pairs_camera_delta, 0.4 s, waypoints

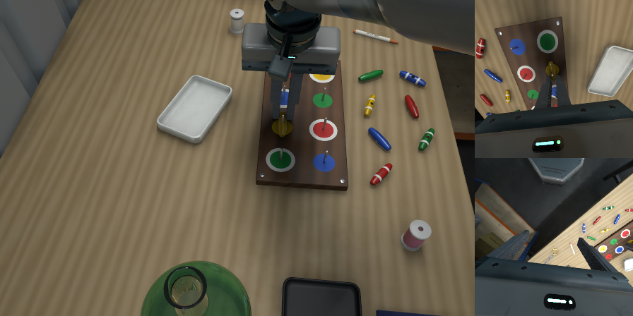R 448 -340 635, 2 57 82, -83 47 -30, 128. L 76 -80 695, 3 49 87, -99 -7 8, 12. Camera 1357, -2 -57 -82

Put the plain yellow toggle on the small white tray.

R: position x=+0 y=+0 z=+0 rotation rx=+0.0 ry=-0.1 rz=+0.0 | L: position x=-8 y=-30 z=-39 rotation rx=+0.4 ry=-0.7 rz=+0.2 grip=-2
